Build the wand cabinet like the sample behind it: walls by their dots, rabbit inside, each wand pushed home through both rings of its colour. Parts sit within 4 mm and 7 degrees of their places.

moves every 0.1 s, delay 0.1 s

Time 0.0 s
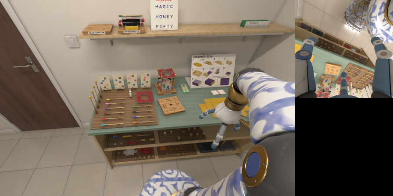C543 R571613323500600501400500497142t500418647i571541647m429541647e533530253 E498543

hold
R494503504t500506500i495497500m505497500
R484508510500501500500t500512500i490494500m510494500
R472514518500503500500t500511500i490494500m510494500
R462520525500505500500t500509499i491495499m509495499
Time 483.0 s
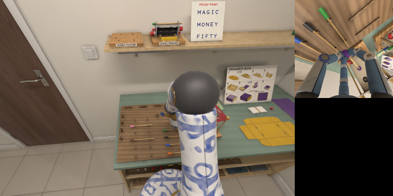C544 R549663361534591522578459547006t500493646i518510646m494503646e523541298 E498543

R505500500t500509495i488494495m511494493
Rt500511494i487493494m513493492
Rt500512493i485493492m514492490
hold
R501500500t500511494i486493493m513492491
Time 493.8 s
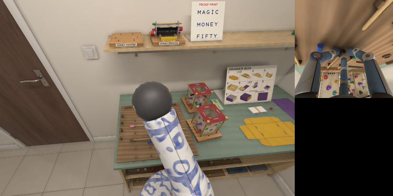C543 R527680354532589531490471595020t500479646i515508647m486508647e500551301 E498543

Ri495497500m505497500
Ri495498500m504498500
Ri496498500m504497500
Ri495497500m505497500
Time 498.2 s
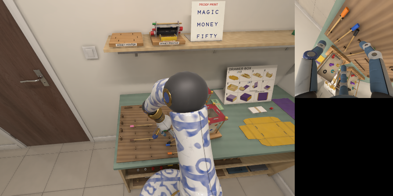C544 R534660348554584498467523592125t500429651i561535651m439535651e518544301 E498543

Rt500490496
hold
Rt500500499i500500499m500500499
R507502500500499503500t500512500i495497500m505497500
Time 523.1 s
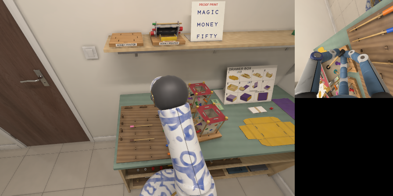C544 R551652349563571468461564566006t500480646i506503646m495503646e512552309 E498543

R506500503
R507500503
R507500502
Rt500509496i489494493m511494493
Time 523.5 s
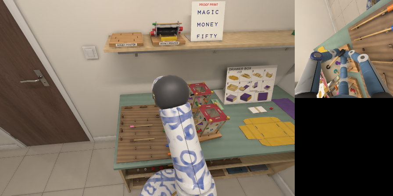C543 R554652350563571468461564566006t500480646i506503646m495503646e513552310 E498543

R502500501t500510496i487493492m513493492
Rt500512495i485492491m514492491
Ri485491490m515492490
hold
R502500502
R504499503500500501500
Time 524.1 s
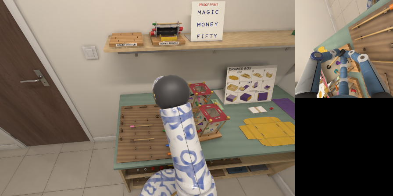C543 R554652350563571469461564566006t500480646i506503646m495502645e513552311 E498543

R506499503
R506500504
R506500504500501500500
R506500504
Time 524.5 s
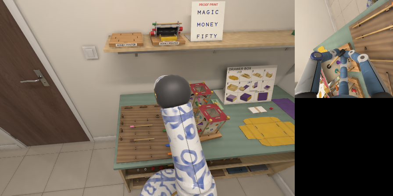C543 R556652352562571468461564566006t500480646i506503646m495502645e514553312 E498543

R506499504500500501500
R506499504
R506500504
R507500503
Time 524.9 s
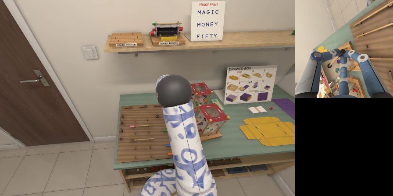C543 R558652353562572468461563566006t500480646i506503646m495502645e515553313 E498543

R507500503
R507500503
R506500504
R506500504
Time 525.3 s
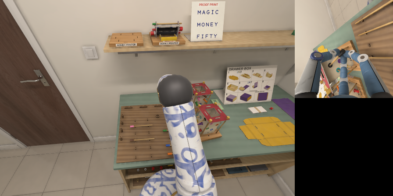C543 R561652354562572468461564567006t500480646i506503646m495502645e516554313 E498543

R506500504
R507500504
R507500503
R507500503
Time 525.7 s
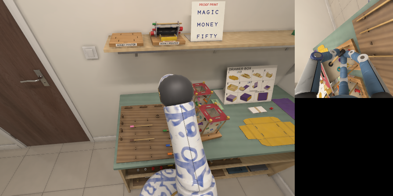C543 R563652356562572468461563566006t500480646i506503646m495502645e517555314 E498543

R506500503
R506500504
R507500504
R507500504
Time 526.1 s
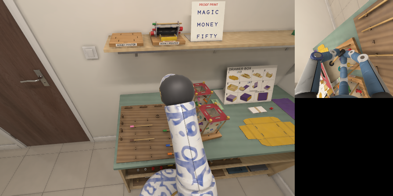C543 R565652357562572468461563567006t500480646i506503646m495502645e518555315 E498543

R507500503
R507500503
R507500503
R507500504
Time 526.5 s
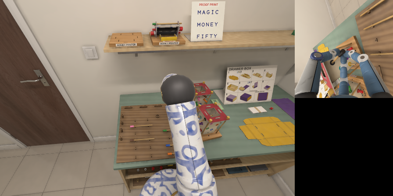C543 R568652359562572468461563567006t500480646i506503646m495502645e519556316 E498543

R507499504
R507499503
R507500503
R506500503
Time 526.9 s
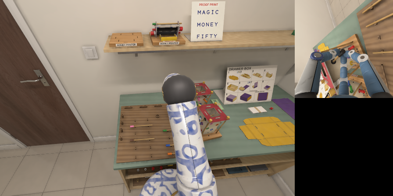C543 R570652360562572468461563567006t500480646i506503646m495502645e520557317 E498543

R506500504
R507500504
R507500503
R506500503
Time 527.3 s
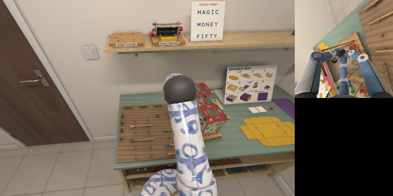C544 R572652362562572468461563567006t500480646i506503646m495502645e521557318 E498543

R506500503
R506500503
hold
Rt500511495i486493491m513493491
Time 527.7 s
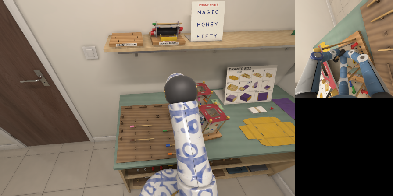C544 R575652363562572468461563567006t500480646i506503646m495502645e522558319 E498543

Rt500512495i485492490m515492490
hold
R500500500
R496500499
R492500498t500509496i488493493m511494493
Rt500503499i496498498m504498498
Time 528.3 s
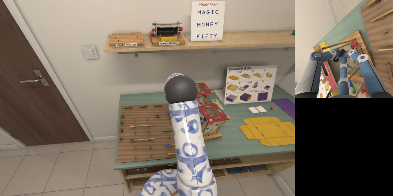C544 R573652362562572468461563566006t500480646i506503646m495502646e521558319 E498543

Rt500499500i501500500m499500500
R500500500499501500500t500499500i501500500m499501500
Rt500499500i502501500m499501500
R500500500500500500500t500498499i502501499m498501499
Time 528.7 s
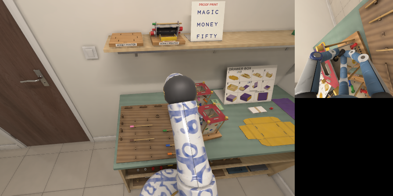C544 R572652362562572467461564566010t500478647i508504647m493503646e521558319 E498543

Rt500495500i506503500m494503500
Rt500495500i509505500m490506500
Rt500498500m491506501
Rt500501500m493504501
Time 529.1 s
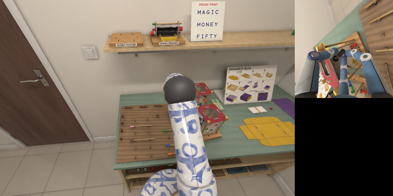C544 R572652362562572467461564566023t500473647i514508646m487507646e521558319 E498543

R499500499500499500500t500503500i503502500
R492501495502496496500t500504500
R485501490505493492500t500504500m499501500
R481501487506491490500
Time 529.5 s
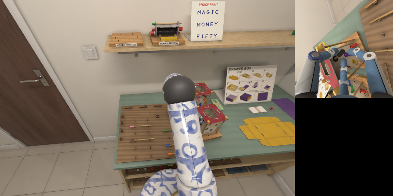C544 R570652361566570471461564566027t500477646i518510646m482510647e517556316 E498543

R483502485506490490500
R491500485505491491500
R499498484504492492500e482494484
R505498488503494494500
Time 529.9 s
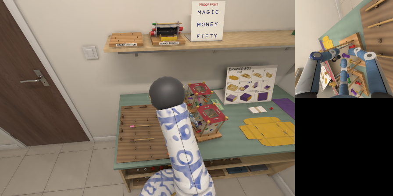C543 R565652355578561487461564566027t500479646i518510646m482511647e508553309 E498543

R507498493503496496500
R509499498
R509500502500500499500
R508500504
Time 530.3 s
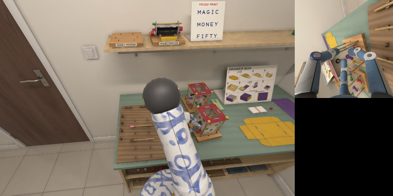C543 R569652352581558493461564566026t500479646i518510646m482511646e507552307 E498543

R507500504
R507500503
R507500503
R507500503m495501502
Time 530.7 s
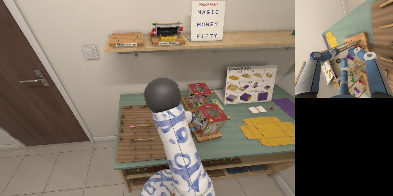C543 R571652354582557493461564566024t500479646i518510646m485510645e508553309 E498543

R506500503m494501502
R506499504
R506499504m493501502
R505500502m493501503
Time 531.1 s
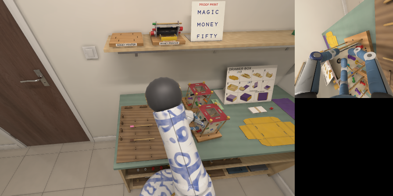C543 R574651355582557493461564566024t500479646i518510646m485510645e509553310 E498543

Rm492501503
R501500500m493502503
Rm494502502
hold
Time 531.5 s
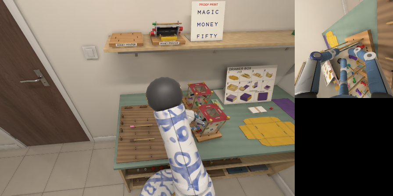C543 R574651356582557493461564566026t500479646i518510646m481510647e509553310 E498543

hold
hold
hold
R493500496m497501501
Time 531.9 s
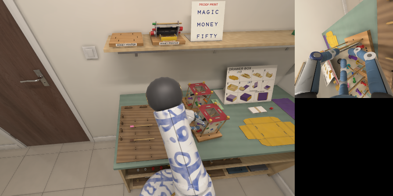C544 R574651356582557493461564566028t500479646i518510646m480511647e509553310 E498543

R485500491501501500500t500497500i503502500m495503500
R479501489506505502500t500495500i505503500
R475503488511511504500m499501498
R471507487517518506500m501500499
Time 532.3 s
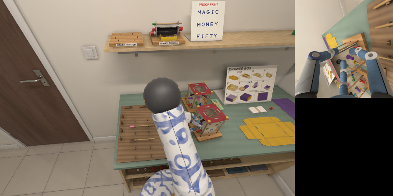C543 R566652351579560492465557574037t500474646i522513646m476513647e506551306 E498543

R467510486523524507500
R466512486525528508500
R466513487525531508500m501500500
R467513488524533508500
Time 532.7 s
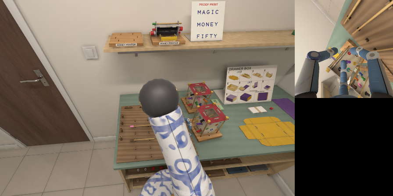C543 R551658345568572486495523597037t500474646i523513646m477513647e504550302 E498543

R468513488523534507500
R468514488521535507500
R468515489519536507500
R469515489517537506500
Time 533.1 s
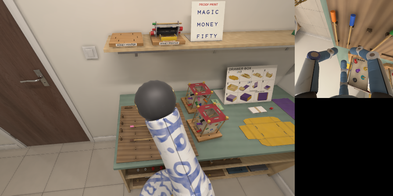C544 R537664340551584480544494590037t500474646i523513646m477513647e502549300 E498543

R474515490515534505500
R483517494510525503500
R493518497505515502500
R498511500502506502500
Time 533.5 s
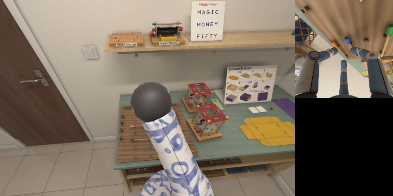C544 R529671337539589477574484565037t500474646i523513646m477513647e499552301 E498543

R500503500
hold
hold
R500512500
